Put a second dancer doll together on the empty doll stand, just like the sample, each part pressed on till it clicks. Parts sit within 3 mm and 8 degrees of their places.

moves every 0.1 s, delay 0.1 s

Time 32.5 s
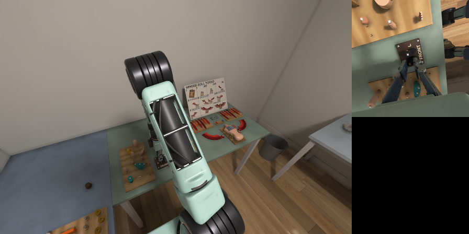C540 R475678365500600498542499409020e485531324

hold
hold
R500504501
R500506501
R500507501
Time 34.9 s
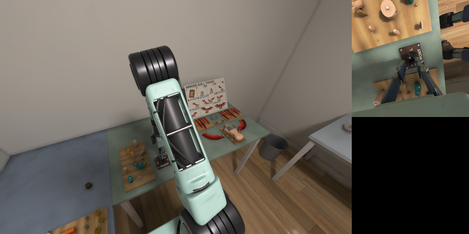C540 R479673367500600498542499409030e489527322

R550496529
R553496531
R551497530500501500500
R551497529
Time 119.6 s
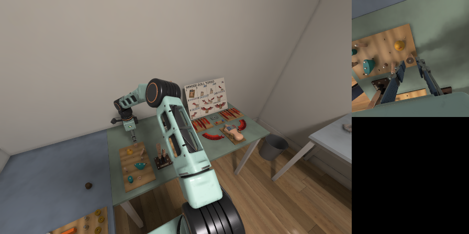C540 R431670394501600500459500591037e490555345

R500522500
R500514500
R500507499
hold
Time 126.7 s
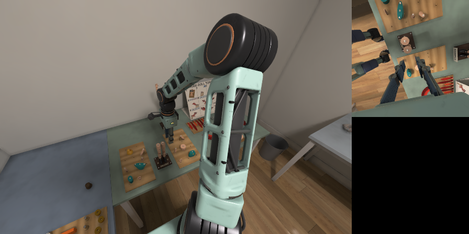C540 R490641372499600500459499591037e528516314

R546536507
R546539505501499500500
R544538505
R539534504
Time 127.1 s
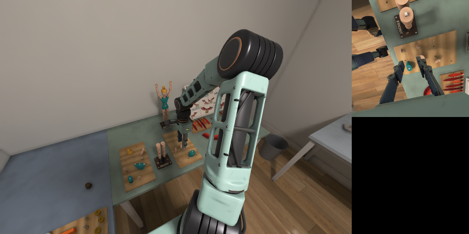C540 R511657375500600500458500591043e537522321

R531527503
R522519502
R513511501
R506505501
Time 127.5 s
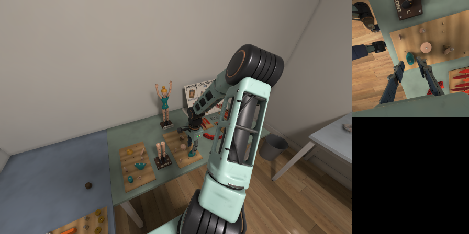C540 R525670376499600500457500590043e545529326

R502502500500500499500
R500500500
hold
hold
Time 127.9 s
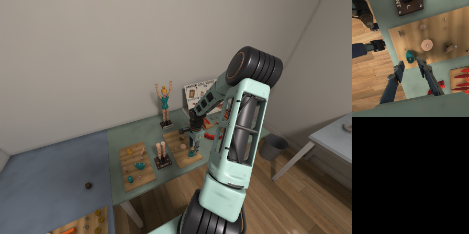C540 R527671376500600500457500590043e545530327

hold
hold
R500508500500499500500
R500516500
R499523500
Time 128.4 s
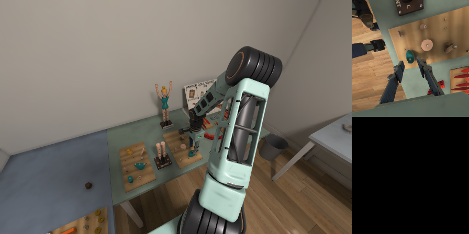C540 R527672376500600500457500590043e545530328

R499524500
R500519500
R501513500
R500506500
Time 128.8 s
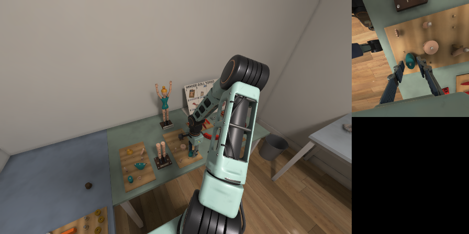C540 R527682376500600500457500590043e544536334

R500502500
hold
hold
R500500500501500500460
R500500500500500500460
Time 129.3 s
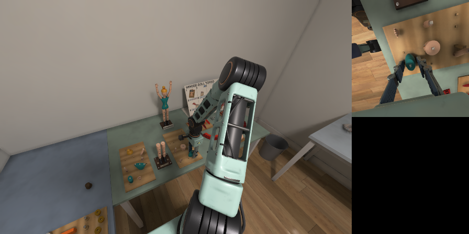C540 R527684376500600500457500590043e544537335

R500500500500500500460
R500500500500500500466
hold
hold
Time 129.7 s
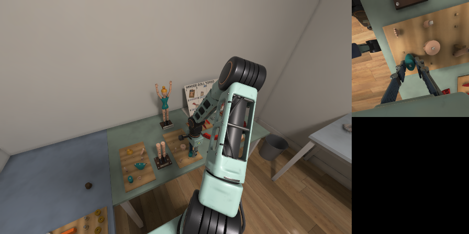C540 R527684376500600500457500590031e543537335

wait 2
R500494500
R499486500
R495474499
R489465497
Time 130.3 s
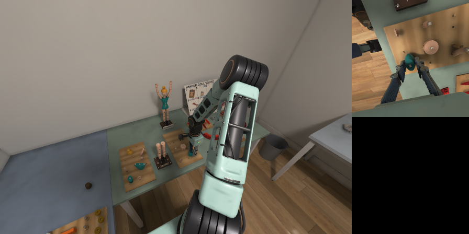C540 R527681376500600501457500590031e544535333

R478461495
R468462494
R460462493499501500500
R456460492
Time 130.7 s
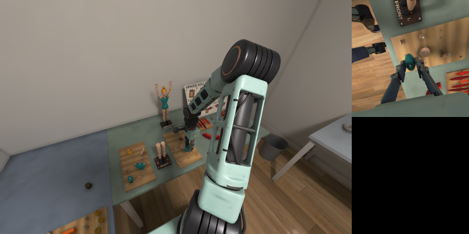C540 R520667375501600501457499590031e539525324

R455458491
R455457491
R455457491499501501500
R456458492
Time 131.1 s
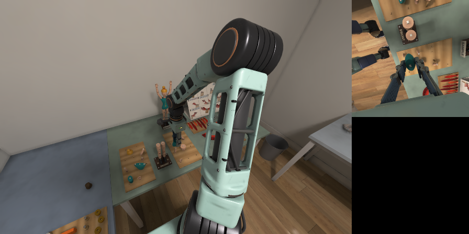C540 R499646371501600501457500590031e530516314

R462463493
R469470494
R479480496
R486487498
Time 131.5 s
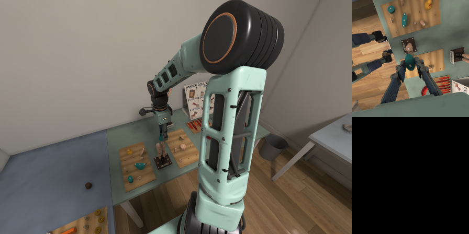C540 R482630368501600500458500591031e523511306

R494494499
hold
hold
hold
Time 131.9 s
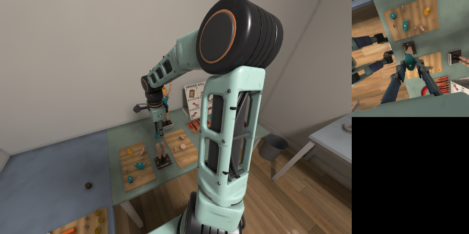C540 R478626367500600500458500591031e522511305

hold
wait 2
R500508500
R500516500
R500521500
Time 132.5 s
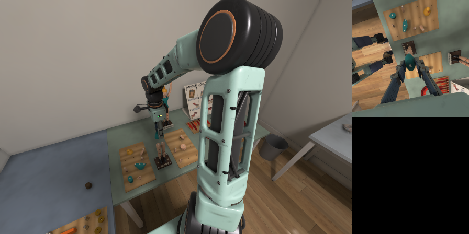C540 R478627367500600500458500591031e522511306

R500522501
R500521500
R500518500
R500514500
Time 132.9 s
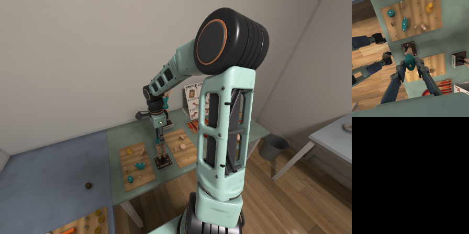C540 R478636367500600499458501591031e522514312

R500511500
R500507499
Re503501503
hold
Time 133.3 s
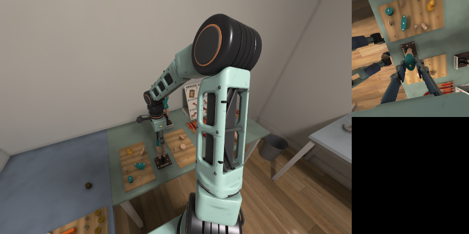C540 R478641367500600500458500591031e522515314

hold
R500504500
R500507500
hold
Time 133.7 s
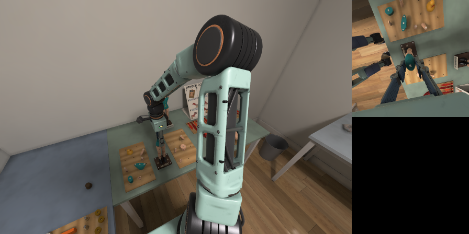C540 R478642367500600500458500591031e522516315

hold
R500503500
R500498500
hold
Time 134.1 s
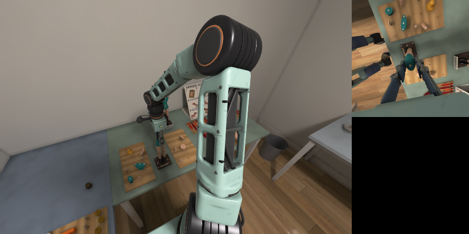C540 R478642367500600500458500591031e522516315

hold
R500497500
hold
R500498500500500500510
hold
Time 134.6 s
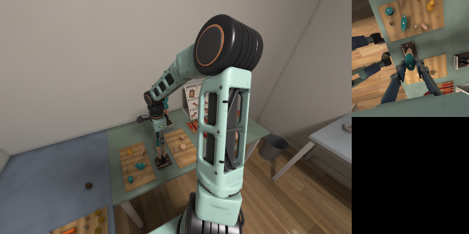C540 R478642367500600500458500591031e523516314

hold
hold
hold
hold
R500495500
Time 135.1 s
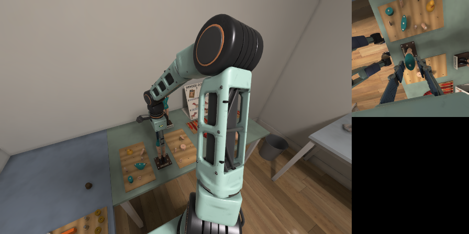C540 R478641367500600500458500591041e523516314

R499488499
R496479497500502500500
R492475494500505499500
R487480490499508499500
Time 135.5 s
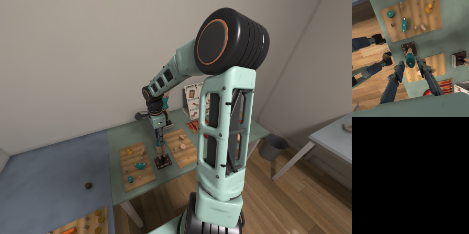C540 R477634366500600500460500592041e522514311

R482491486499512499496
R478505484499516499500
R475516481498520499500
R473525480498526498500
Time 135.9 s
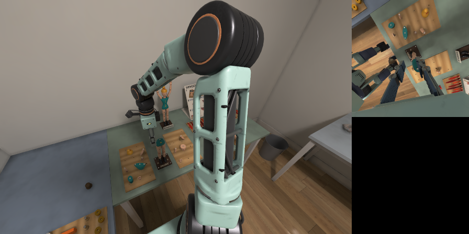C540 R469633360502600498480502598037e518512308

R471530479498530497500
R471531479499532497500
R472531479499533497500
R473532479499533497500
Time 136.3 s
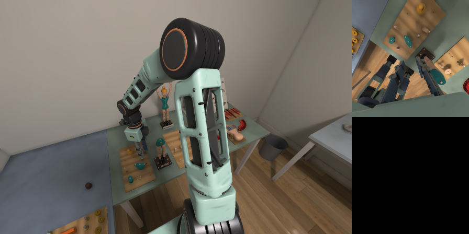C540 R456646350506600494526505596037e507516314

R473532480499532497500
R472534479500531496500
R472534479500530496500
R475531481500525497500
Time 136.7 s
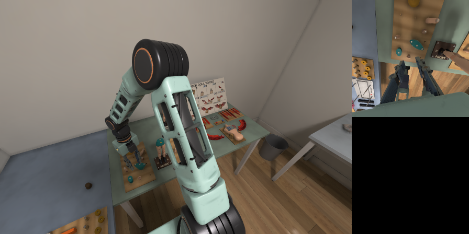C540 R444661341508599489568502573037e492524320

R480525485500518498500
R486517490500511499500
R491511494501506500500
hold
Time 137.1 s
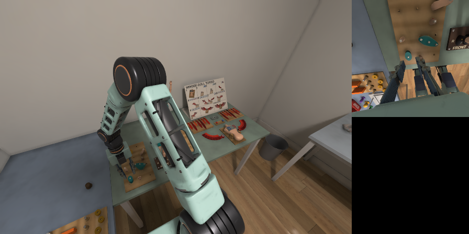C540 R437671335509599487584500555037e480531321

R499501498500501500500
hold
hold
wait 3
R500508500
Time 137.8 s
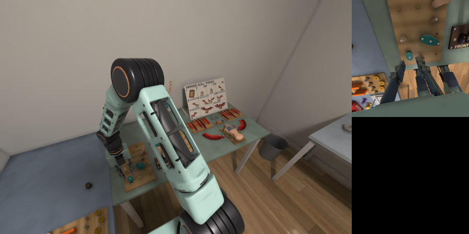C540 R436671335509599487585499553037e479532321

R500516500
R499523500
R500524500
R500519499
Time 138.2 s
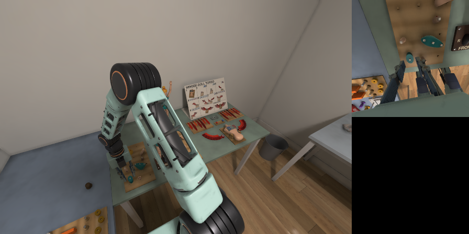C540 R436677335509599487585499553037e476536323

R499512500
R500506500500500500500
hold
R500500500
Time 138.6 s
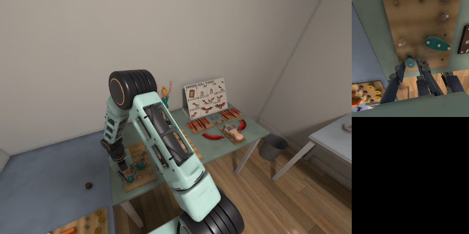C540 R436684334509599487585499553037e473540325

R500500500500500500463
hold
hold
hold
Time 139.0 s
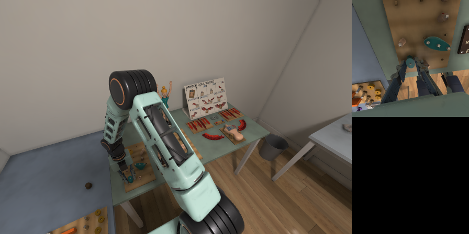C540 R436684334509599487585499553025e473540325

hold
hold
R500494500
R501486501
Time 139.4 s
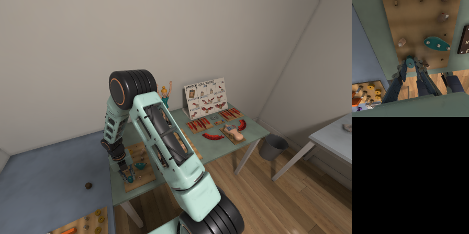C540 R436683334509599487585499553024e473540325

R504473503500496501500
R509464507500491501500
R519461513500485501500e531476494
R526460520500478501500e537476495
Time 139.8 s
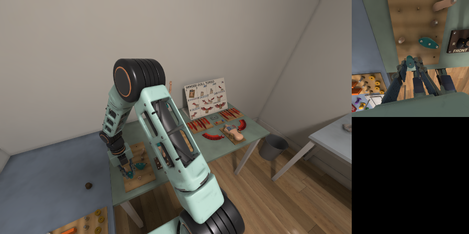C540 R439671337509599488579500561025e479532322

R531461522500472501500e536477493
R531462523501469501500e535478490
R531462524501467500500e534480487
R530462523501467499500e531483485
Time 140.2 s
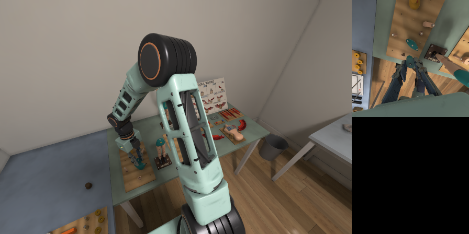C540 R452653347510599494546501589024e496521318

R530462522501467499500e528483483
R530462522501467499500e526484482
R530460523500467498500e524486480
R530460524500469497500
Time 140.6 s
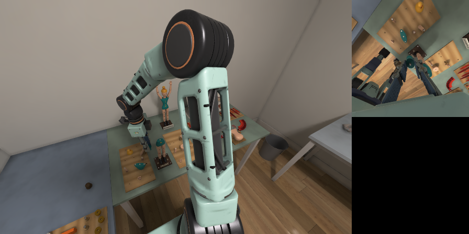C540 R465636357511599501497499600024e509514310

R528464521500474498500
R524469518500480498500
R516478513500487498500
R509487508500493499500
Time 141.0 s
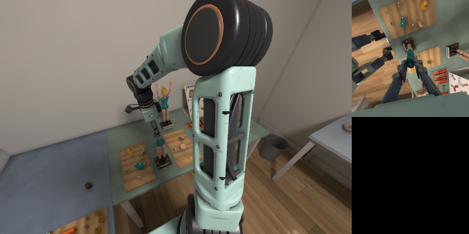C540 R476621366512599506462499593024e516509302

R504495503
hold
R500500500
hold
hold
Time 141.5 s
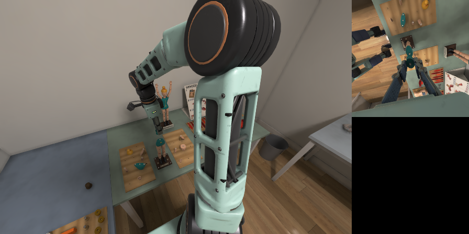C540 R478618367512599506459500591024e517508300

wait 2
R500508500
R500516500501500499500
R500519500
R500519500
